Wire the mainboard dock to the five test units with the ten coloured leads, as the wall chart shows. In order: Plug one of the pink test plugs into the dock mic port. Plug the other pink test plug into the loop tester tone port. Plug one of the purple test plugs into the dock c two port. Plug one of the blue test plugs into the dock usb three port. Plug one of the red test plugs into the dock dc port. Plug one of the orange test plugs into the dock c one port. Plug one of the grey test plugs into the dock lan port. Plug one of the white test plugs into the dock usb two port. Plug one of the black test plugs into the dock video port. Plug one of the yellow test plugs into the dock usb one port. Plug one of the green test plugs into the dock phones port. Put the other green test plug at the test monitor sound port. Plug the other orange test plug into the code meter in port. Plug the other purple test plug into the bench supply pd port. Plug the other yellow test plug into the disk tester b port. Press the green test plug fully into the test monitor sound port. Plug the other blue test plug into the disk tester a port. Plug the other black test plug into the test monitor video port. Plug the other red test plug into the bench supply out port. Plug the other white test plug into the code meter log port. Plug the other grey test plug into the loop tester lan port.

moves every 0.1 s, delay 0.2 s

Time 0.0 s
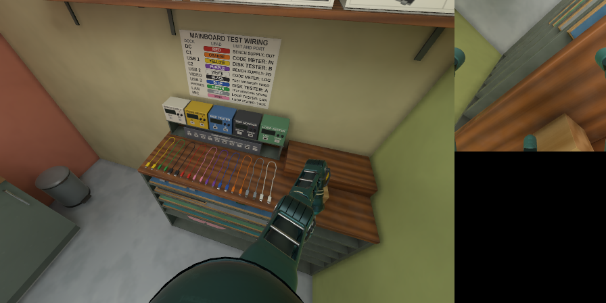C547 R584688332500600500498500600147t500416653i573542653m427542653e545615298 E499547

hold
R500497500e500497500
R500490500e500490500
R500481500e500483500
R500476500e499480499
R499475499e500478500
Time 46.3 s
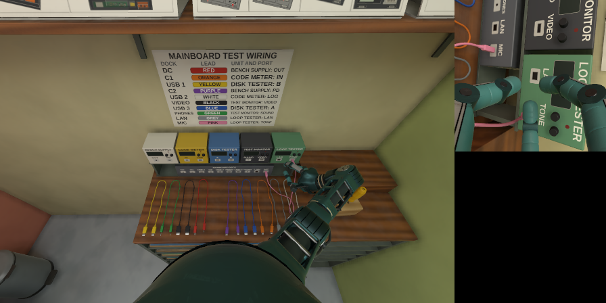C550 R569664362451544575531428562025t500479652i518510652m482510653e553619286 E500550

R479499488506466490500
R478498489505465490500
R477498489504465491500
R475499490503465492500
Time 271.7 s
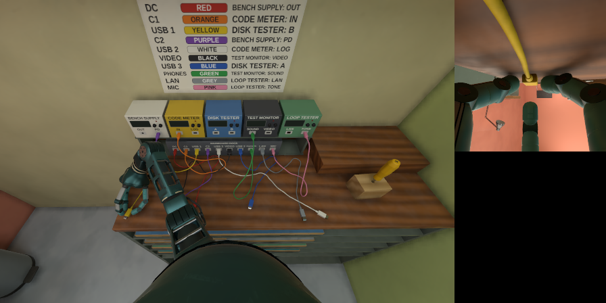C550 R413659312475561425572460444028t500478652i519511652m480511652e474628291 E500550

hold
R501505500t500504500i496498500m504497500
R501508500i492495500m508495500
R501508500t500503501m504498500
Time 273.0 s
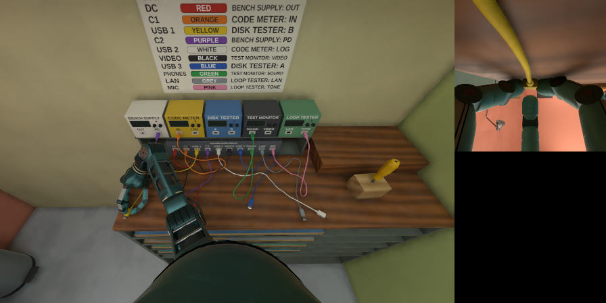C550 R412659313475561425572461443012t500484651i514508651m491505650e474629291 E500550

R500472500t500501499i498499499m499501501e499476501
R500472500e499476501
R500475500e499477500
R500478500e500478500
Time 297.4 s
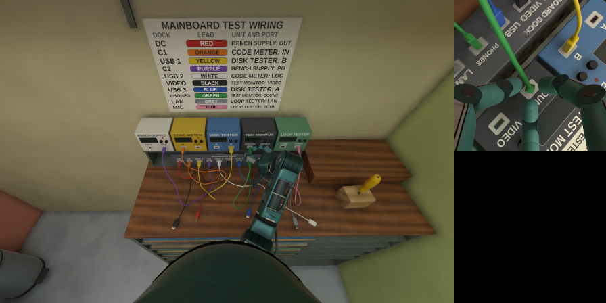C550 R529648371455538581474408529022t500481653i517510652m483510653e523640278 E500550

R501501504500500510500
R500501504500500507500
R500500503
hold
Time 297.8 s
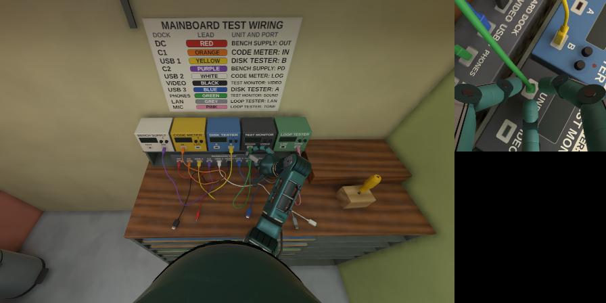C550 R530649373449529581491405529022t500481653i517510652m483510653e526639278 E500550

hold
hold
Rt500505500i496498500m505497500
hold
R499501500t500505500i496498500
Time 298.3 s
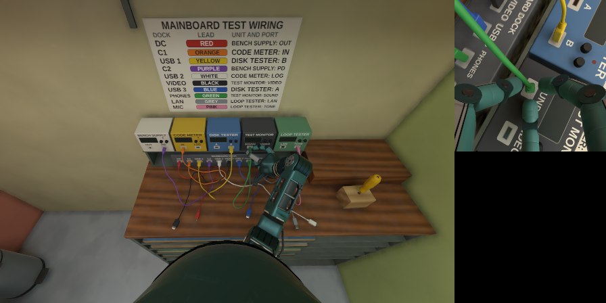C550 R530649374448527581495404529022t500481653i517510652m483510653e526638279 E500550

Rt500505500i496498500m504498500
Rt500502499i498499499m503498499
Rt500504498i494497497m506496497
Rt500507496i490494494m509495494
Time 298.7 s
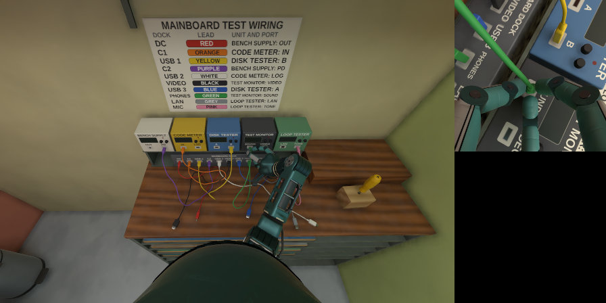C550 R529649374448527581495404529011t500486653i513508653m489507653e526638279 E500550

Rt500508496m509495494
Rt500509496i490494495m507496496
Rt500506498i493496497m503498499
hold
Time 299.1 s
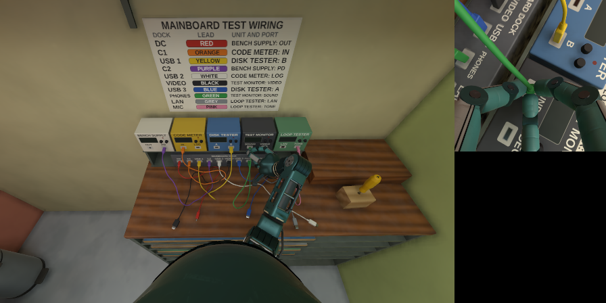C550 R529649374448527581495404529006t500487652i512507652m493504650e526638279 E500550

Rt500506497
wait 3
R500499500500500497500
R500499500500500493500
R499499500500500489500
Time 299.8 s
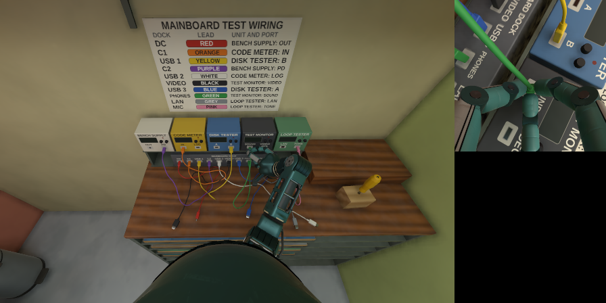C550 R529649374448527581495404529007t500487652i512507652m493504651e526638279 E500550

R498499500500500486500
R498498500500500484500
R498498501500500483500i493494496m503498498
R498498501500500483500
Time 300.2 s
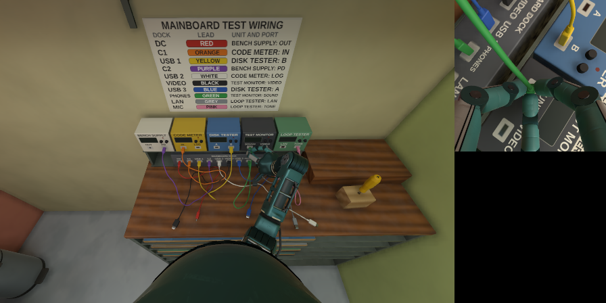C550 R529649373452534581482406529006t500487652i512507652m493504651e524639279 E500550

R498499501500500482500i493494496
R498499501500500482500t500507496i492494495m504498498
R498499501500500482500t500507497i493494496m503498499
R498499501500500483500i492493495m504498498
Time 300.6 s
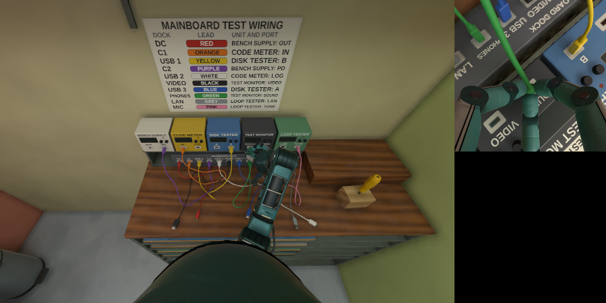C550 R529648374462544581460413528006t500487652i512507652m493504651e520640279 E500550

R497499501500500483500t500508496i491493494m505497497
R497499501500500482500t500509496i490492494
R497500501500500482500i491492494
R497500501500500482500i491492494
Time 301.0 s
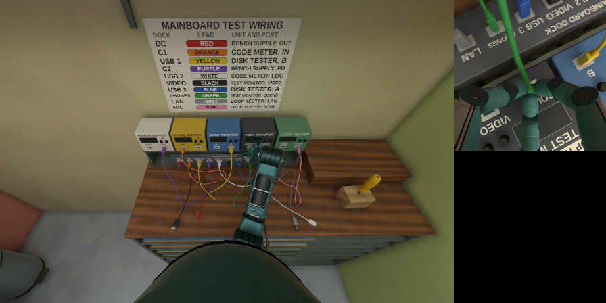C550 R529648374474552581440425528006t500487652i512507652m493504651e516641279 E500550

R497500501500500483500i491492494
R498500501500500484500i491492494
R498500501500500485500i491492494
R498501501500500487500i491492494
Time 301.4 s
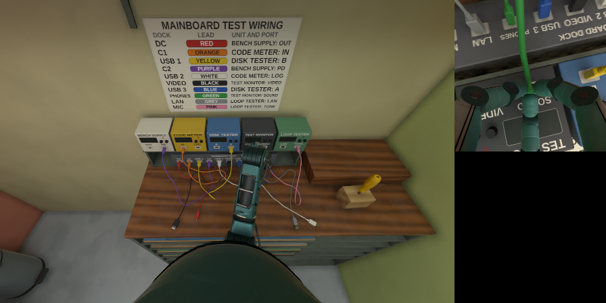C550 R528648374487557581423443528006t500487652i512507652m493504650e511642278 E500550

R498501501500500490500i491492494
Ri491492494
Ri491492494
Ri491492494
